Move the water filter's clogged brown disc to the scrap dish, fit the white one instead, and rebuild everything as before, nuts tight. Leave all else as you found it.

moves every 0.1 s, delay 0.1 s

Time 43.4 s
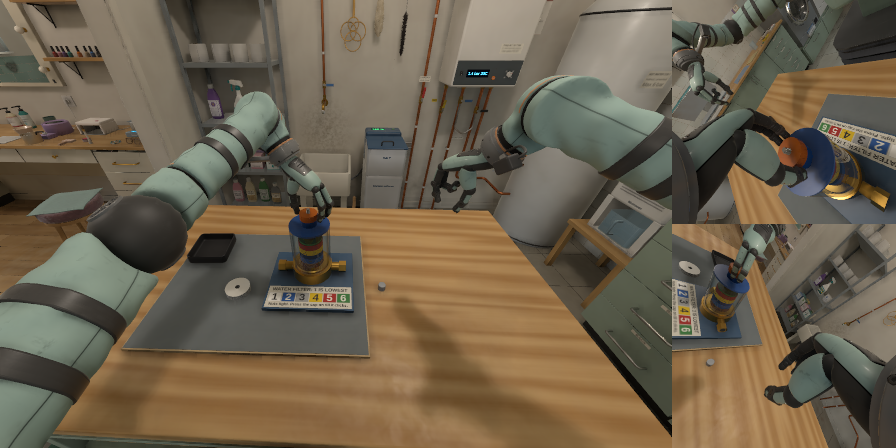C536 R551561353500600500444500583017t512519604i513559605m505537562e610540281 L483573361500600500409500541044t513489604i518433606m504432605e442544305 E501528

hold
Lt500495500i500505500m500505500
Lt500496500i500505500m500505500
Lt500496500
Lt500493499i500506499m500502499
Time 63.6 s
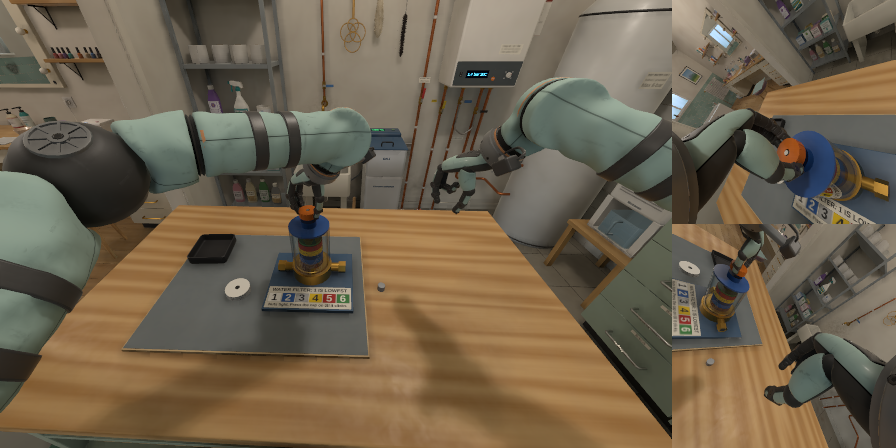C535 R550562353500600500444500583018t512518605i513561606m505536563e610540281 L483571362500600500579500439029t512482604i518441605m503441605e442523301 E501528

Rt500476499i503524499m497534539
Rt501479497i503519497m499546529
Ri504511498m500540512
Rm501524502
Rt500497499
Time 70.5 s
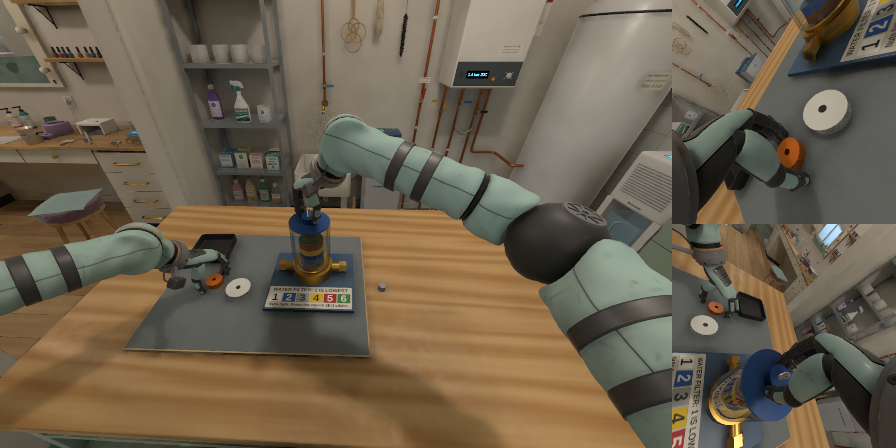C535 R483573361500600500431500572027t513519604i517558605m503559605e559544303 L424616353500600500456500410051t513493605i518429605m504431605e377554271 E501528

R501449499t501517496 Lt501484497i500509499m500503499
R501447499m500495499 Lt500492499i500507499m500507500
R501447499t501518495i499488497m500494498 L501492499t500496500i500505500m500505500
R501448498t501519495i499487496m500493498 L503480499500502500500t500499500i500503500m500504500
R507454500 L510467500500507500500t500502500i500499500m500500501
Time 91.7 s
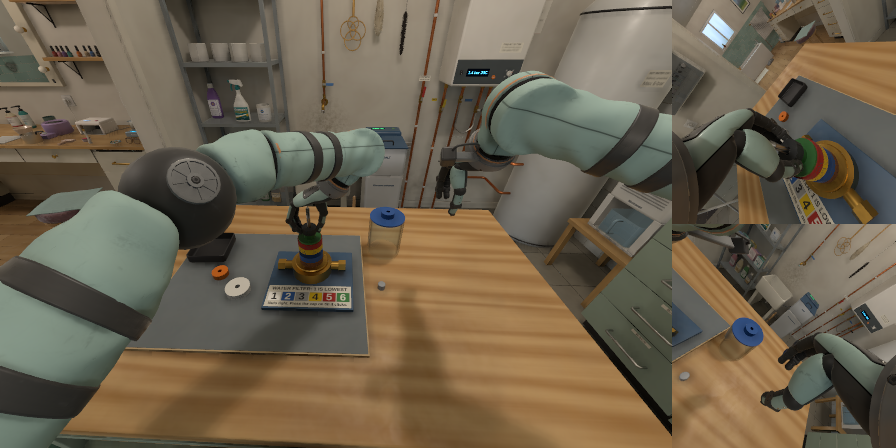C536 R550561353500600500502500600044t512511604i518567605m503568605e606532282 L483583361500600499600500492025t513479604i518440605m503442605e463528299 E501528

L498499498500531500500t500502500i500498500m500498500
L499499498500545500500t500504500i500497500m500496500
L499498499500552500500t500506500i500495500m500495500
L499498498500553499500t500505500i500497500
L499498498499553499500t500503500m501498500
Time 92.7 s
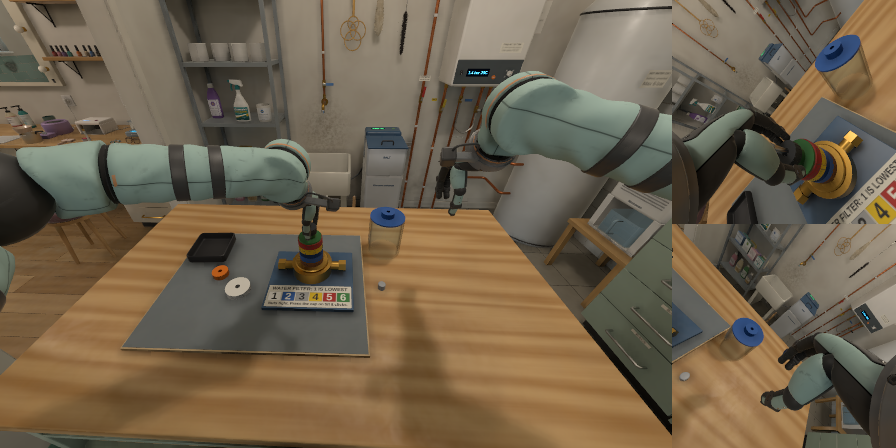C536 R550561353500600500502500600044t512511604i518567605m503568605e607532282 L483582360499600500479499402039t513486604i517435606m504436605e416529298 E501528

L498500500500553499500
L498500501499553500500
L499500500499554500500
L500500499499554499500
L500499498500550499500
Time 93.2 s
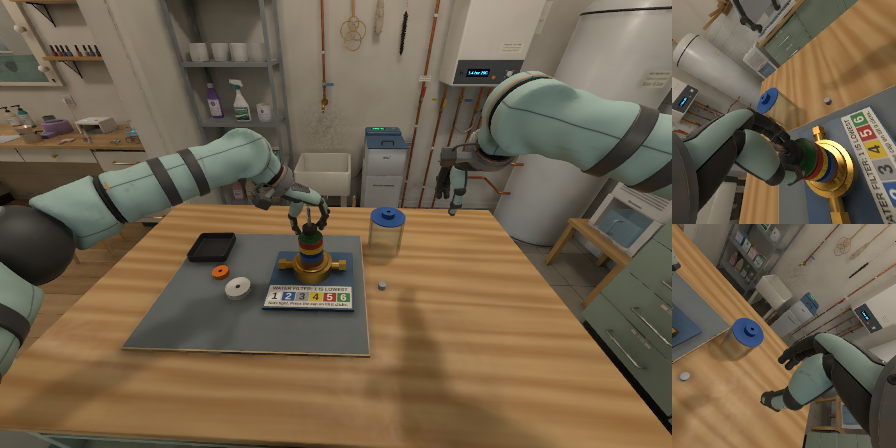C536 R550561353500600500502500600044t512511604i518567605m503568605e607532282 L483582361499600500406499467039t513486604i517435606m504436605e413545301 E501528

L500498498500546500500
L500498499500539501500e566501507
L500500498500522501500
L500502496
hold
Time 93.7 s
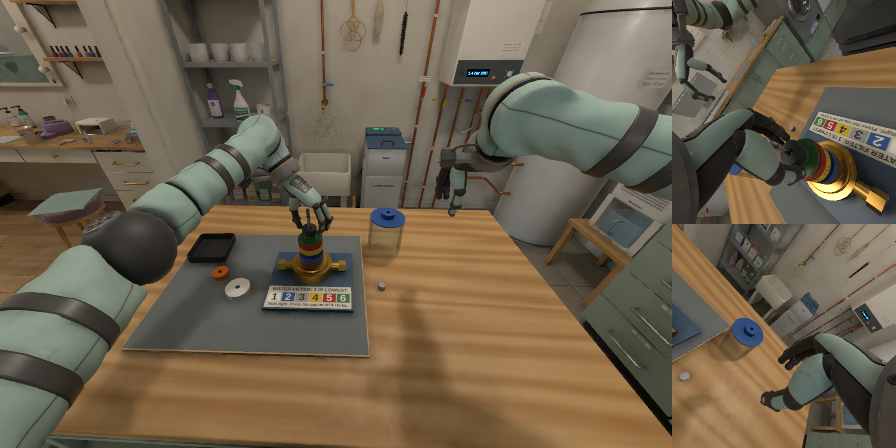C536 R550561353500600500502500600044t512511604i518567605m503568605e606532282 L483583361501600499408502540039t513486604i517435606m504436605e437549306 E501528

hold
hold
Lt500499500i500502499m500501500
Lt500495500i500506499m500504500
Li500505500
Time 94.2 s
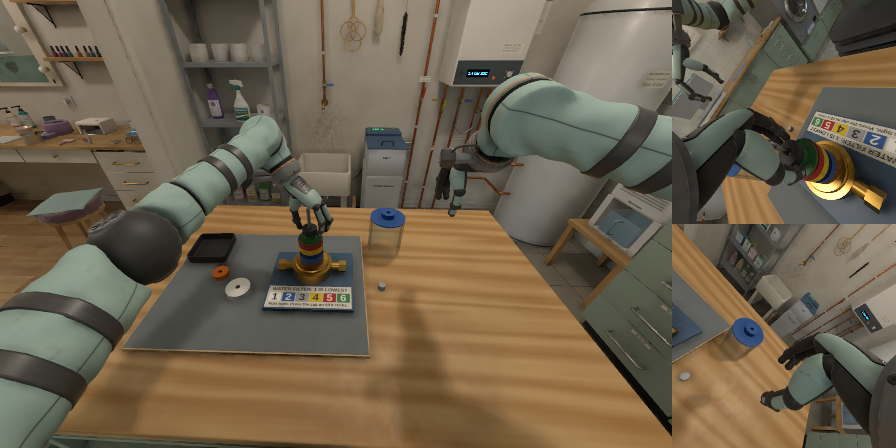C536 R550561353500600500502500600044t512511604i518567605m503568605e607532282 L483583361500600500409500540038t513486604i517436605m504436605e439549306 E501528

Lt500495500i501504500m500504500
Lt500496500i501504500m500504500
Lt500501500m500504500
Lt501490498i499506499m500502499
Lt502476493i499514496m500505498
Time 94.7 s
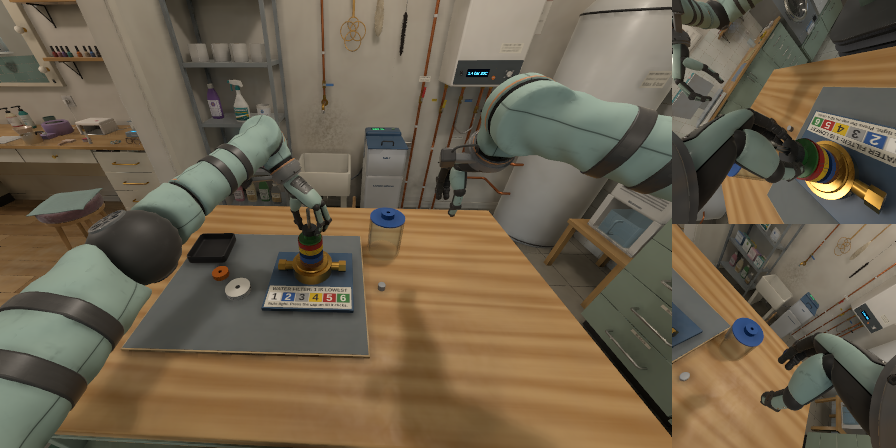C536 R550561353500600500502500600044t512511604i518567605m503568605e606532282 L483583361500600500409500540028t513482604i518441605m504442605e438549306 E501528

Lt504465485i499522492m500509496
L499498497500486500500t504465484i499523491m500509496e479511499
L500498497501467500500t504463482i499526489m500511496
L499497498501456500500t505462481
L499497498501449499500t504463481
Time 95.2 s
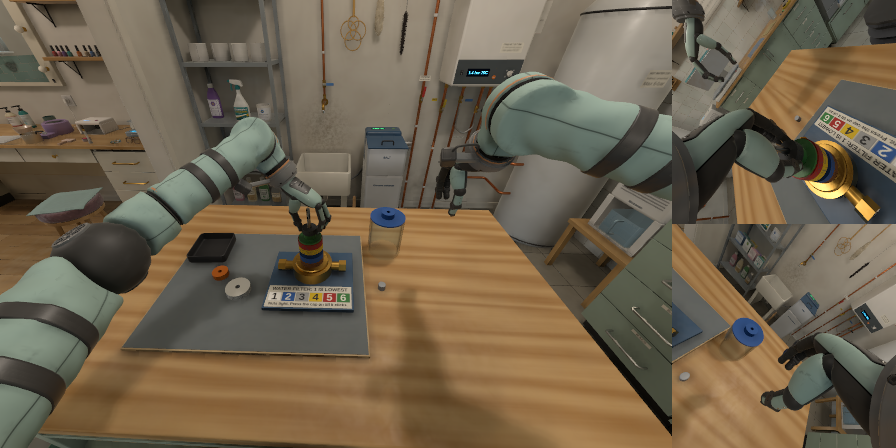C536 R550561352500600500502500600044t512511604i518567605m503568605e607532282 L483583361499600500400499509023t514478604i514442605m503444604e427553305 E501528

L500498499501444499500t502467485i504523491m501508497
L500498499500443499500t499472488i505520493m502506498
L500498499500443499500t498476491i504517494m501505498
L501498499501443499500t499480493i501514495m501504498
L501498499501443500500t501484495i500512497
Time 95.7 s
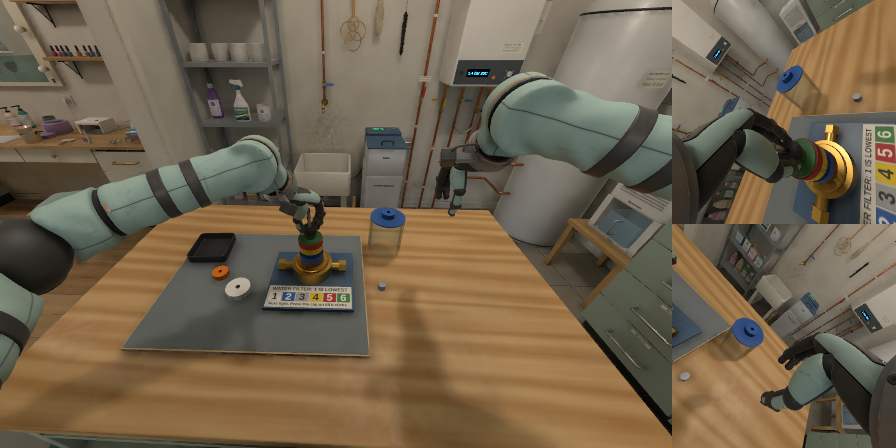C536 R550561353500600500502500600044t512511604i518567605m503568605e607532282 L483583361499600499444499417023t511478604i518442605m503442604e410547299 E501528

L500498499500443500500t502483495
L499498500500442500500t504478492i499516495m500508498
L499498500500442500500t505474490i498518493m500510497
L499498499500442501500t505472489i498520493
L498498499500442501500t505470487i499521492m500510497e562482501
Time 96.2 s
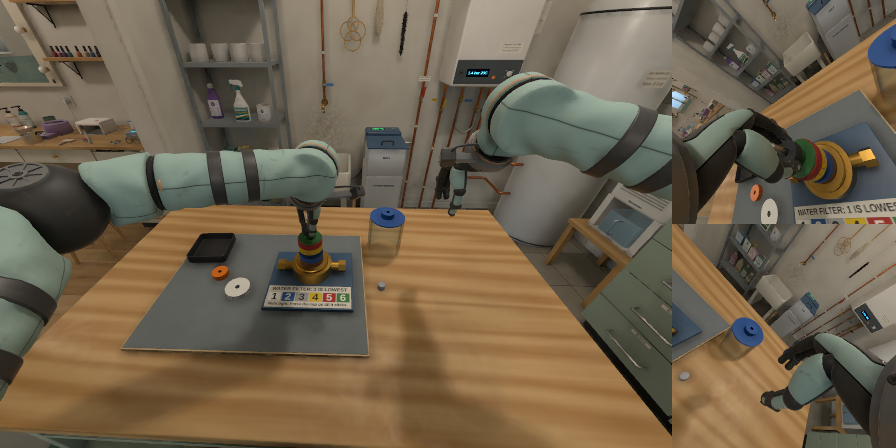C536 R550561353500600500502500600044t512511604i518567605m503568605e606532282 L483583361501600499547499412023t511478604i518443605m503442604e426533302 E501528

L498498498501445501500t505469487
L498497498501452501500t505470487
L497499497500458501500t504472489i499519493m501509497e554507494
L498499497500466500500t504475490i499517494m501508497e551507490
L499497498501482500500t502476492i499515495m500506498
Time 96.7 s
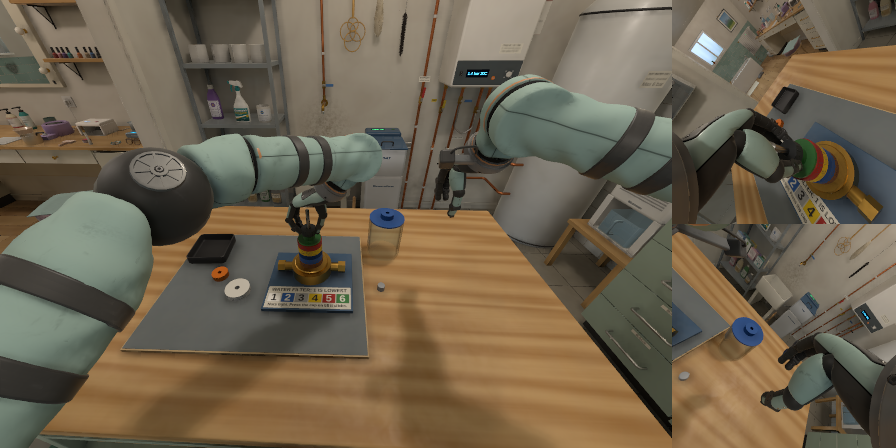C536 R550562353500600500502500600044t512511604i518567605m503568605e606532282 L482583361499600499599500485023t513479604i518443605m503443604e456528301 E501528

Lt502478492m500506498
Lt503479493i499515495
hold
L499498497500501500500t502487497i499509498m500504499
L499498497500503499500t500498500i500502500m500501500
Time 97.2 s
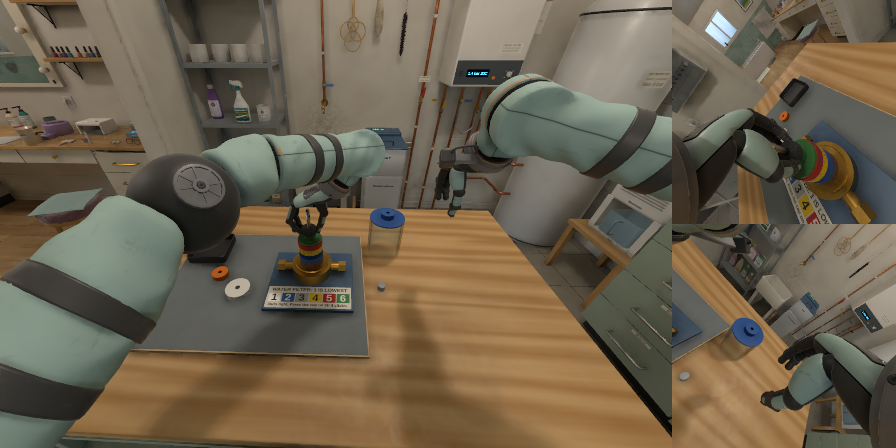C536 R550561353500600500502500600044t512511604i518567605m503568605e606532282 L483583361499600500600501494024t512478604i518443605m503442604e463529299 E501528

L499498497500507499500t500501500i500499500m500499500
L499498497500515500500t500501500i500499500m500499500
L499498498500525500500t499501500i500499500m500498500
L498499498500539500500t499502500i500498500m500497500
L498499498499550500500t499507500i500495500m500494500
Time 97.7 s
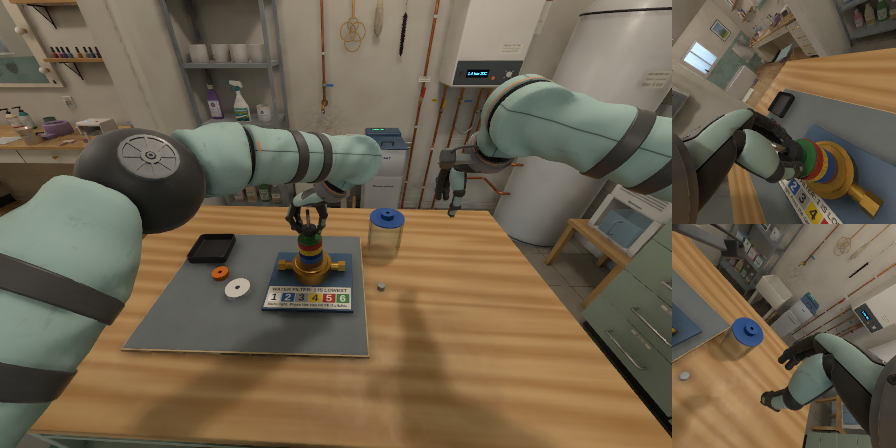C535 R550561353500600500502500600044t512511604i518567605m503568605e606532282 L483583361500600500593500464029t512481604i518440605m503440605e456524299 E501528

L499498499499553499500t500506500i500495500m500496500
L499498499500553499500t501504500e446506501
L499499499500553499500t501501500i500499500
L499499498500553499500
L499499498500554500500i500501500
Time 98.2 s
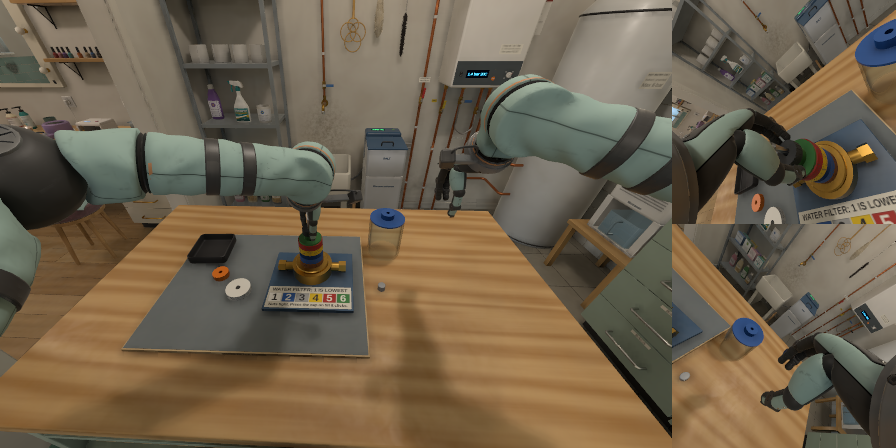C535 R550561353500600500502500600044t512511604i518567605m503568605e606532282 L483583361500600500518500402039t513487604i518435605m503436605e427523300 E501528

L498499499499554500500
L498499500499553499500
L498499500499553499500t500499500
L498500500499553499500
L499500500499553499500
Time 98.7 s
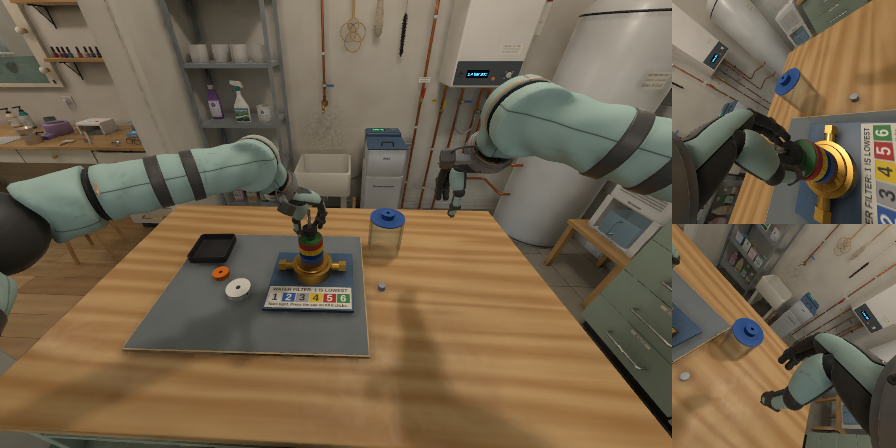C535 R550561353500600500502500600044t512511604i518567605m503568605e607532282 L483582361499600500425499434038t513486604i518436605m503436605e410538298 E501528

L500500499500554500500
L500500499500553500500
L500499499500548500500
L500498499500543500500e564503510
L500499497500528501500
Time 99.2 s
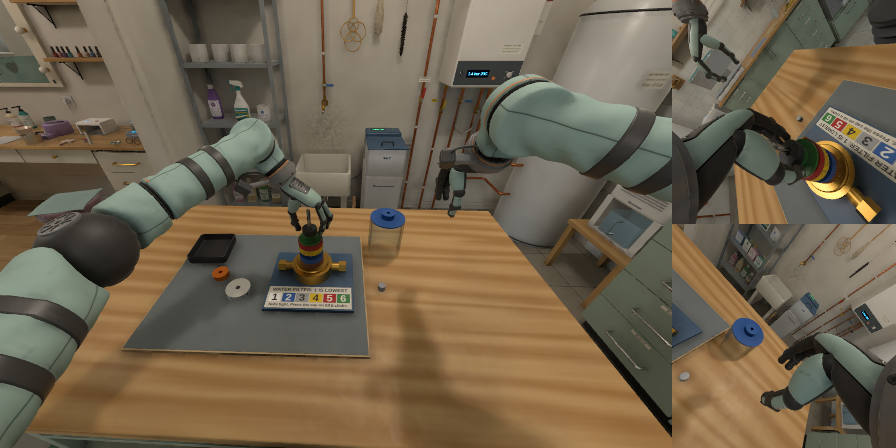C536 R550561353500600500502500600044t512511604i518567605m503568605e607532282 L483582361501600500403501524038t513486604i518436605m503436605e426549304 E501528

L500501496500511501500
hold
hold
hold
hold
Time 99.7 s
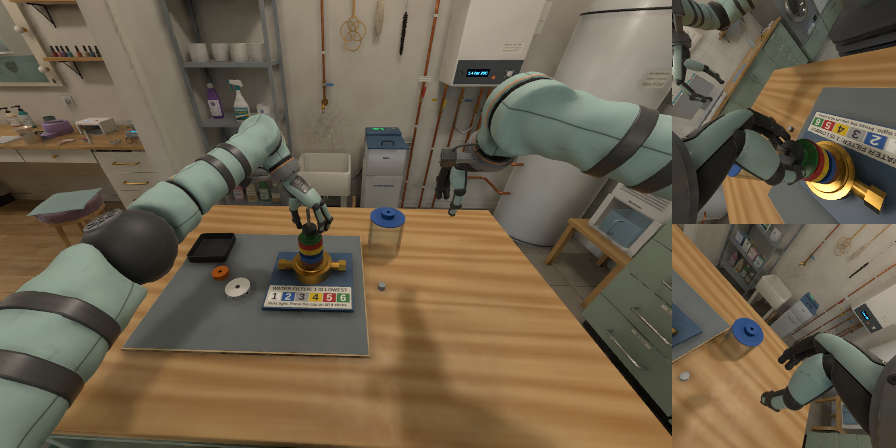C536 R550561352500600500502500600044t512511604i518567605m503568605e607532282 L483582361501600500408501540038t513486604i518436605m503436605e437549306 E501528

Lt500496500i500505500m500504500
Lt500495500
Li500505500m500504500
Lt500496500i500505500m500504500
Lt500501500m500504501
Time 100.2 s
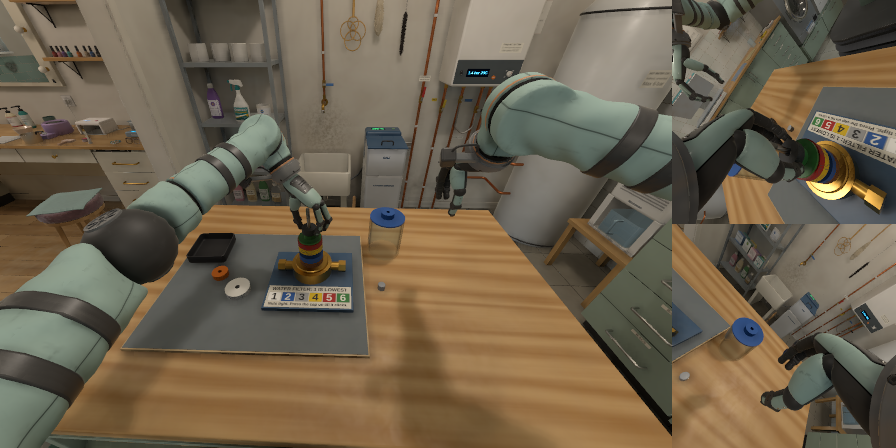C536 R550561352500600500502500600044t512511604i518567605m503568605e606532282 L483582361500600500408500540029t513482604i518441605m503440605e437548306 E501528

Lt500495499i500504499m501500500
Lt502476493i499515495m501505498
Lt505461482i499525489m500511495
L499498497500493500500t506456475i499530485m500513494e494507501
L500498498500475500500t507458476m500511495
